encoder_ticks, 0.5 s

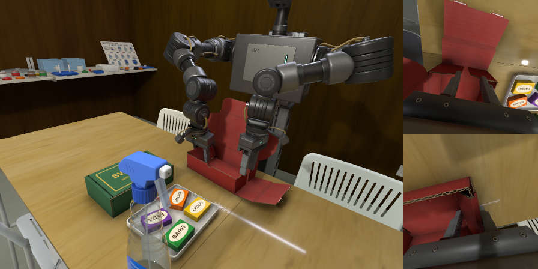R joints 93 3 -121 77 -63 25 -9, 507 -71 28, -26 3 -97, -11 -99 0, 38. L joints 96 17 -110 97 -69 -1 72, 539 131 75, 9 -1 -100, 99 -12 9, 43. Torso joints 672. Base. Camera 1119 316 457, -76 -50 -42, -57 82 7
3108,2082,674,2921,1330,2327,1949,38,3139,2242,792,3147,1260,2033,2869,43,672,0,0,2048

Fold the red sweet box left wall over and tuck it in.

3110,2094,674,2933,1330,2323,1947,26,3125,2253,787,3193,1281,1947,2899,34,672,0,0,2048
